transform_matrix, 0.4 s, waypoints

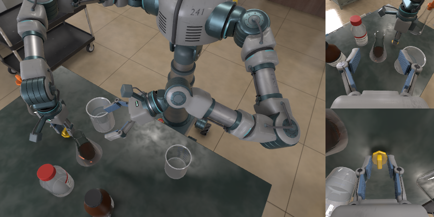R 576 -186 877, -1 0 -100, 34 -94 0, 34. L 532 5 1030, 58 -68 -45, -75 -66 2, 81. Base. Camera 738 282 1553, -51 -27 -81, -51 86 4
right matrix: 0.940 0.342 -0.011 0.576 0.342 -0.940 -0.002 -0.186 -0.011 -0.002 -1.000 0.877; gripper: 0.034
left matrix: 0.311 -0.752 0.581 0.532 -0.330 -0.659 -0.676 0.005 0.891 0.019 -0.453 1.030; gripper: 0.081
base: 0.000 0.000 0.000

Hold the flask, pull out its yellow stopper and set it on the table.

right matrix: 0.940 0.342 -0.006 0.576 0.342 -0.940 -0.005 -0.185 -0.007 0.002 -1.000 0.897; gripper: 0.041
left matrix: 0.311 -0.752 0.582 0.531 -0.330 -0.659 -0.676 0.005 0.891 0.018 -0.453 1.031
base: 0.000 0.001 0.000
